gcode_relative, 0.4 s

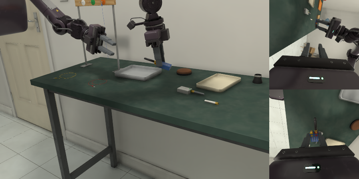R 474 -344 128, 9 -10 -99, 98 21 6, 29. L 439 -152 174, -17 -94 -31, 4 -32 95, 30. Camera -334 -766 370, 78 52 -35, 54 -84 -7

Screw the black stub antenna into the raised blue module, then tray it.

T1 G91 G1 X81.1 Y-71.2 Z-21.8 A-5.3 B-3.6 C27.5 S1.2
T2 G91 G1 X0.0 Y1.2 Z0.8
